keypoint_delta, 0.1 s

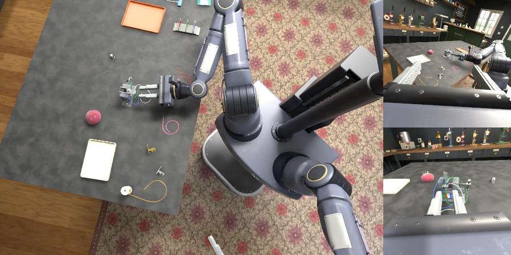R -187 900 324, -99 17 1, 0 -1 100, 22. L 8 725 -205, -49 7 87, 86 -13 50, 110. Camera 960, 1 98 20, 100 -1 0

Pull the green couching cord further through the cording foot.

R489505497500501504501502504 L500500500
